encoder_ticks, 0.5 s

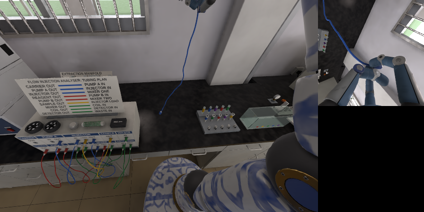R joints -27 -13 -16 62 -11 80 6, 443 -2 701, 78 0 -62, 62 -1 78, 14, tips 0 29 102, 8 0 128, -8 0 128. Torso joints 543. Base. Head -5 47. Camera 19 144 747, 68 -6 -73, -9 -100 0
1740,1899,1861,2749,1920,2955,2121,14,0,29,102,8,0,128,-8,0,128,543,0,0,2048,1992,2583

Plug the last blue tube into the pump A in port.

1740,1899,1861,2749,1920,2956,2121,13,0,29,102,-8,0,117,7,-1,116,543,0,0,2048,1991,2583
